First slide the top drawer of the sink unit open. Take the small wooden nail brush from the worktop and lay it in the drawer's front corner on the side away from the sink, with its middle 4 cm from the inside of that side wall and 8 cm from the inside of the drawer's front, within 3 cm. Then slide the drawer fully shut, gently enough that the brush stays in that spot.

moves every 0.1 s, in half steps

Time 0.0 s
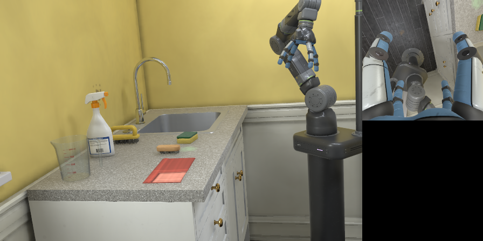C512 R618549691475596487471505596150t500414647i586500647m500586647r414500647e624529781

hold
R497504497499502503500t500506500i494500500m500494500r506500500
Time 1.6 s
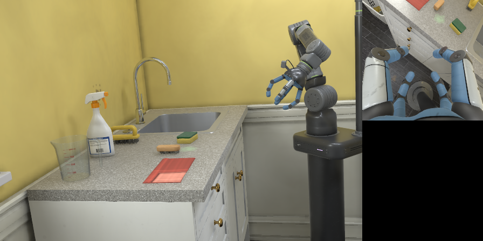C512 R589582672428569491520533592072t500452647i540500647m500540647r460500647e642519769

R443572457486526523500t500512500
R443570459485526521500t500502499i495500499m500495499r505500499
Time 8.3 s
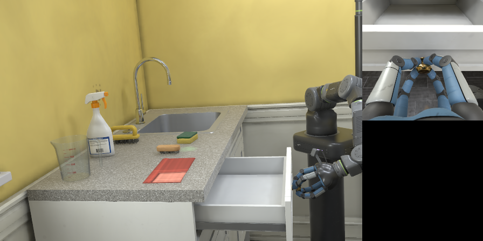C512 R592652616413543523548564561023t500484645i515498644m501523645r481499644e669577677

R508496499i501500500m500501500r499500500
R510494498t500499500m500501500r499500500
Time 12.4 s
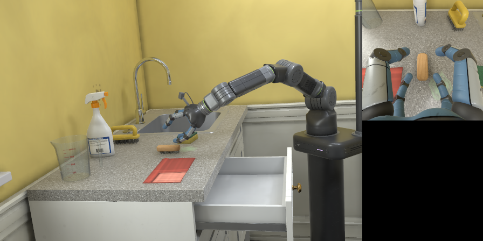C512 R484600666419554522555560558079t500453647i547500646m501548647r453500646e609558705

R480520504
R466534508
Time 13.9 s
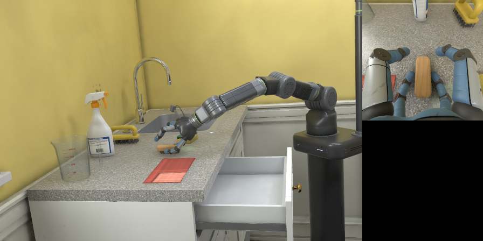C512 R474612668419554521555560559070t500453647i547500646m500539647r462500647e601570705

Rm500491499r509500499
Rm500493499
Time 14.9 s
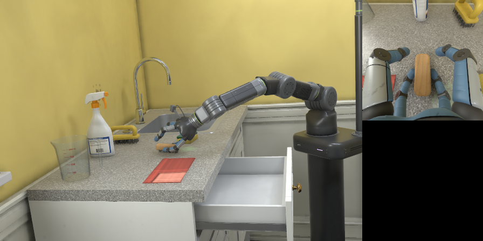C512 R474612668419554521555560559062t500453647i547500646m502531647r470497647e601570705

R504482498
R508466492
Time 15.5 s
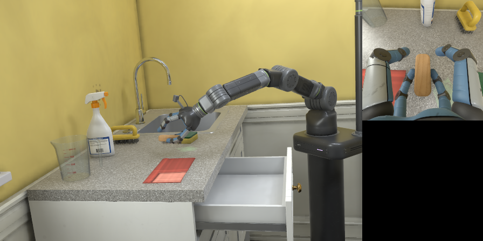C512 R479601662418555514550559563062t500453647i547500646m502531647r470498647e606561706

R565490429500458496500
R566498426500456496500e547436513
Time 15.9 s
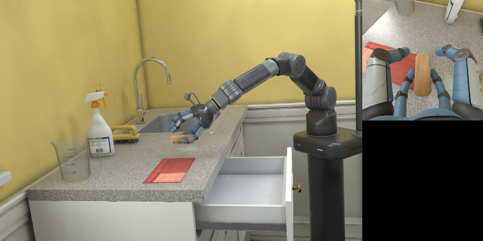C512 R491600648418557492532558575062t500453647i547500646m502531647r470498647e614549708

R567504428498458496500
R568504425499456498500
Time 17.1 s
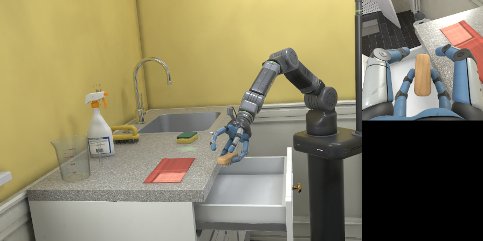C512 R530612603452557434466558574062t500453647i547500646m502531648r470498647e608547717

R563576428496460502500
R559580434496462502500
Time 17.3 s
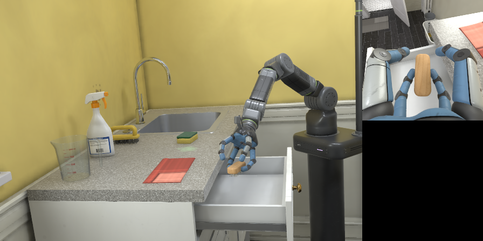C512 R536619595461556427457558569062t500453647i547500646m502531648r470498647e602554717

R553578441496466502500
R544570449496472500500
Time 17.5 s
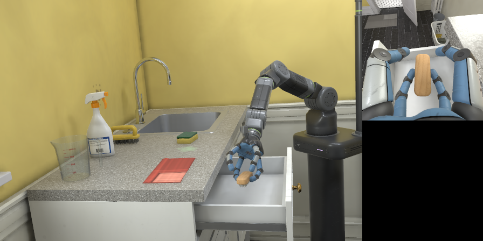C512 R542626589469556423449559563062t500453647i547500646m502531648r470498647e597562717

R533554460497478499500
R525540472498484501500
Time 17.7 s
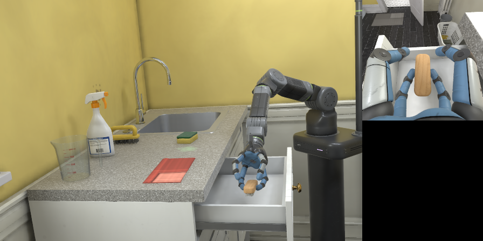C512 R546632585475555420444559558062t500453647i547500646m502531648r470498647e593570716

R513524484498490501500
R509514492
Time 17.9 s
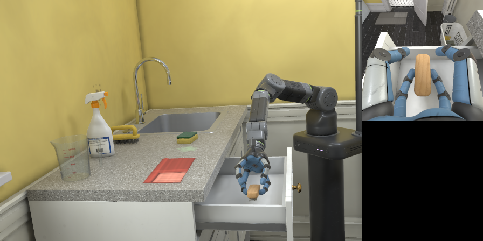C512 R547635583478554419442559556062t500453647i547500646m502531648r470498647e592574716

R505506496
R504502498500498500500
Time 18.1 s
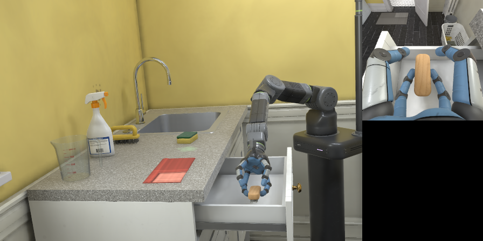C512 R548635582478554419441560555062t500453647i547500646m502531648r470498647e592575716

hold
hold
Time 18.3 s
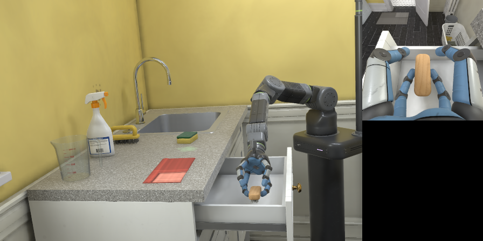C512 R548635582479554419441559555062t500453647i547500646m502531648r470498647e592576716

hold
R499512492
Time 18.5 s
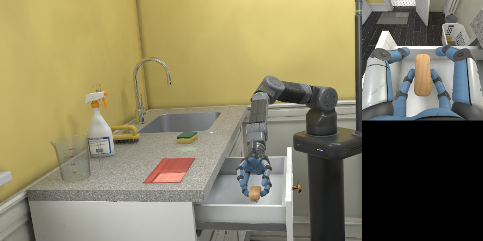C512 R548635582479554419441559555062t500453647i547500646m502531648r470498647e592576716

R499528483
R501548471
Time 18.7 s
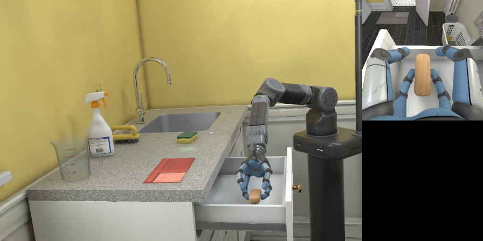C512 R548639580479554419441560555062t500453647i547500646m502531648r470498647e592578714

R499558468
R500558474
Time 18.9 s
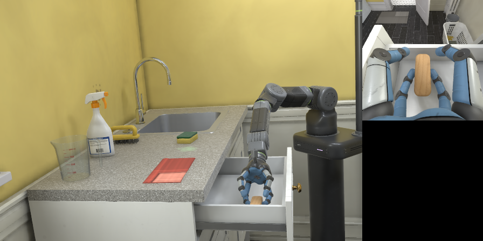C512 R548644577479554419441560555062t500453647i547500646m502531648r470498647e592584711

R499548483
R499534492
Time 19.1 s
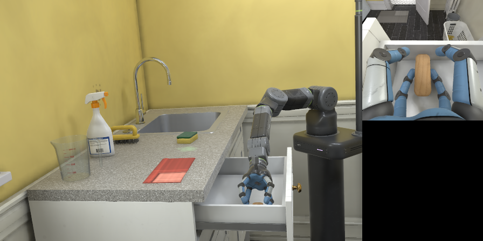C512 R548649576479554419441559555062t500453647i547500646m502531648r470498647e593588709

R498524496
R499512498
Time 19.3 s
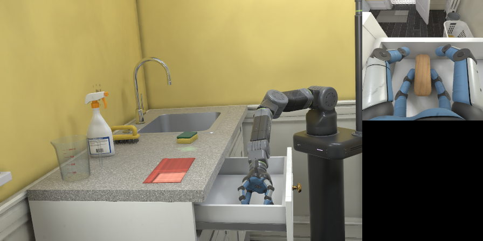C512 R547651576479554419441559555062t500453647i547500646m502531648r470498647e593590708

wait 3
Rm499499500r500501500
Rm500499500r501500500
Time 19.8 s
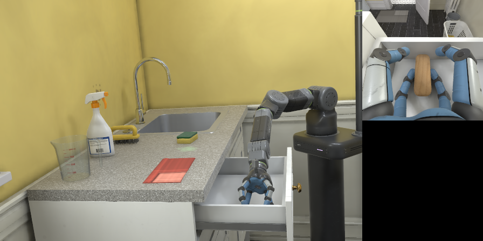C512 R547651576479554419441559555062t500453647i547500646m502531648r469497647e593591708

R501496502t500499500i501500500m500501500r499500500
R502490504t500498500i502500500m499501500r499501500
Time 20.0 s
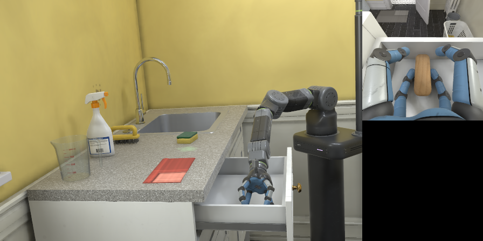C512 R548651576479554419441559555063t500453647i547500646m503532648r469497648e593591708

R502470510t500497500i503500500m499502500r498501500
R505448517500502500500t500496500i504500500m499503499r498501499
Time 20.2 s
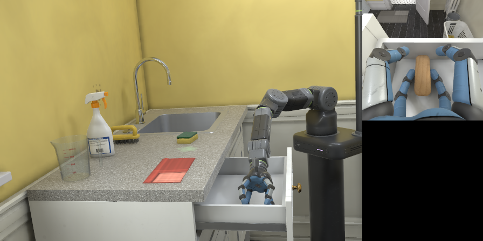C512 R548649576479554419441559555066t500451647i548500646m503533648r467497648e593588709

R511422526502506499500t500496500i505500500m498509499r491502499e511398517
R519408533506514498500t500498500i503500500m498513499r487502499e535368511
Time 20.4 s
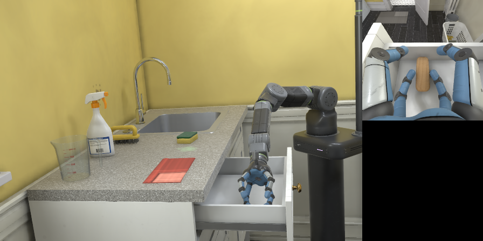C512 R549642578478554419442559556071t500449647i551500646m502536647r465498647e593580711

R527408532509524496500t500501500i500500501m498512500r487502500e567354493
R529418531511534495500t500503500i497500501e595362479
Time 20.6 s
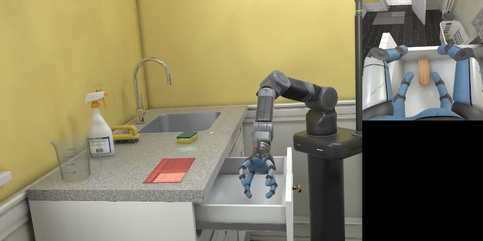C512 R551633582473556422446559561080t500448647i552500646m501544647r456499647e599566711

R533424527512540493500t500504500i496500500m500503500e614382467
R533428527512544493500e615406469
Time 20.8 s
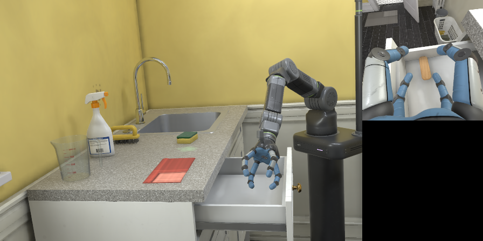C512 R554626584465560428455557569080t500451647i550500647m500547647r453500647e609555708

R539436525510544493500
R545446524511544495500
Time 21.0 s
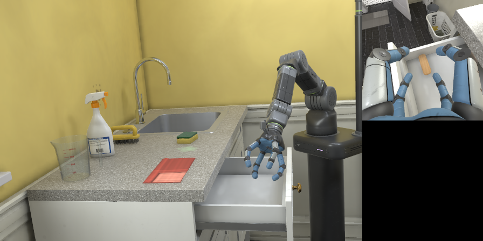C512 R557620587457563435467556576079t500452647i548500647m500547647r453500647e619547705

R554458525509544496500
R561470526507546497500
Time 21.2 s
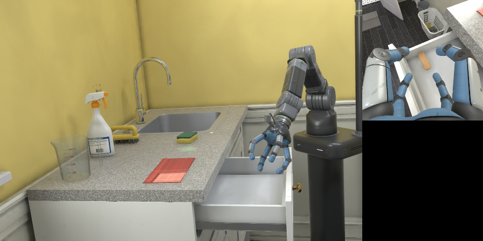C512 R561616590450565444479554581079t500452647i548500646m500547647r453500647e628543704

R567482526505546496500
R572492526503546497500
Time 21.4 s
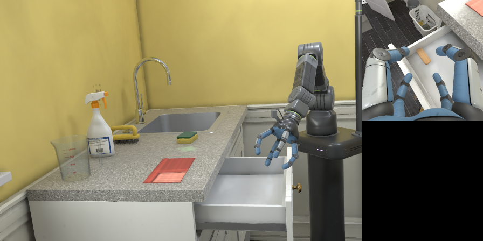C512 R567614593443567452492553584079t500452647i548500646m500547647r453500647e635540702

R576500526502544499500
R581504527503544501500
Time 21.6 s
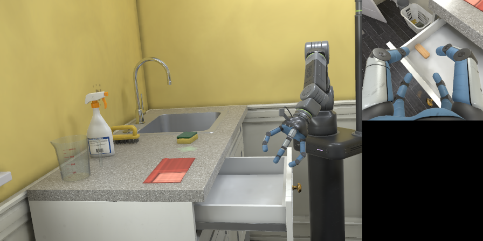C512 R574613595437567461505553585079t500452647i548500646m500547647r453500647e641539701

R582506528502546504500
R582508528501546506500
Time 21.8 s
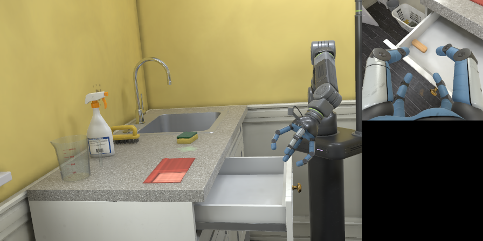C512 R581614598432567471516553583079t500452647i548500646m500547647r453500647e647540699

R582514528499544509500e562520472
R577522528498542512500
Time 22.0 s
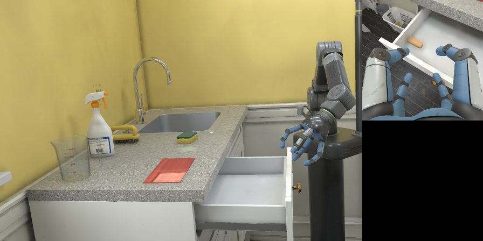C512 R589615601426565481527553580079t500452647i548500646m500547647r453500647e652541697

R571538529497542514500
R559556531498542516500
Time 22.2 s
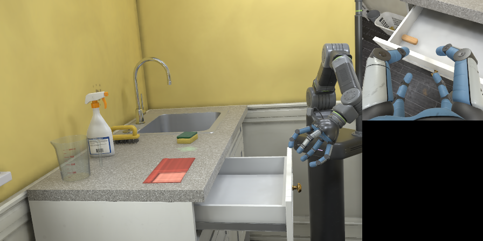C512 R595617604422562491535556575079t500452647i548500646m500547647r453500647e658544694

R542584532501540517500
R524606531502536519500
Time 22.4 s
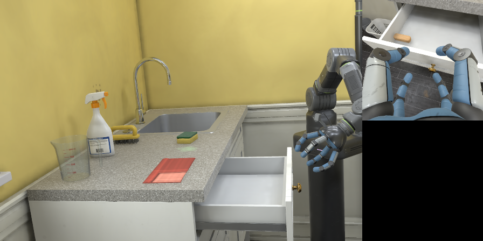C512 R600624607418557501542558570079t500452647i548500646m500547647r453500647e661550689

R509622531502532521500
R501622528502526521500
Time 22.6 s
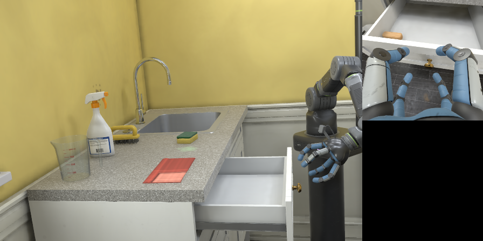C512 R601635611415552511545560566079t500452647i548500646m500547647r453500647e663559684

R493610520503520516500e512600458
R488594514501516513500e507590466
